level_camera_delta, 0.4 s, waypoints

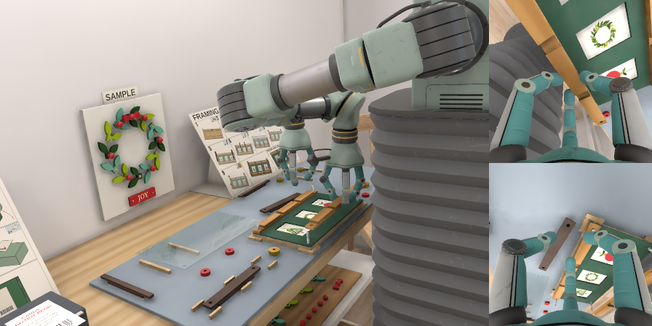R 115 413 1202, -1 100 0, 68 1 -73, 45, tips 0 -31 147, 26 15 147, -26 15 147. L 209 415 1018, -4 100 3, -80 -5 60, 25, tips 0 23 147, 15 -11 145, -16 -11 146. Base. Camera 492, -3 28 96, 100 9 0

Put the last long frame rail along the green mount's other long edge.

R518496514500500500501t500501500i500500500m500500500 L490507495498499500485t500493497i497504498m503504498 B500500500
